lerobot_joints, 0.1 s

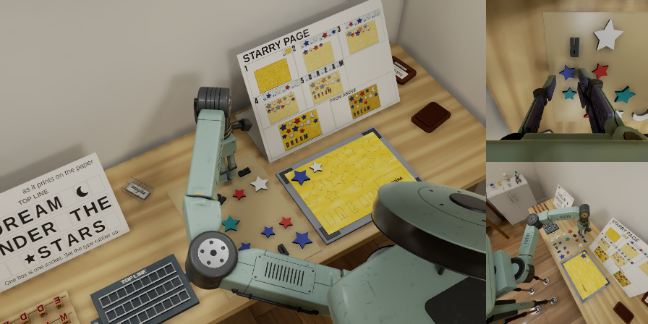R joints -58 102 82 91 77 98 56, 753 108 897, 0 0 -100, -100 0 0, 39. Torso joints 585. Base. Camera -101 448 2147, 54 -25 -80, -48 -88 -5
{"j1.pos": -58.4, "j2.pos": 102.3, "j3.pos": 81.7, "j4.pos": 91.0, "j5.pos": 77.4, "j6.pos": 97.8, "j7.pos": 55.8, "grip.pos": 33, "t1.pos": 584.9, "forward.pos": 0.0, "left.pos": 0.0, "turn_left.pos": 0.0}

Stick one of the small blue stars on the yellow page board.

{"j1.pos": -58.6, "j2.pos": 101.8, "j3.pos": 82.2, "j4.pos": 91.7, "j5.pos": 77.9, "j6.pos": 97.2, "j7.pos": 55.5, "grip.pos": 33, "t1.pos": 584.8, "forward.pos": 0.0, "left.pos": 0.0, "turn_left.pos": 0.0}
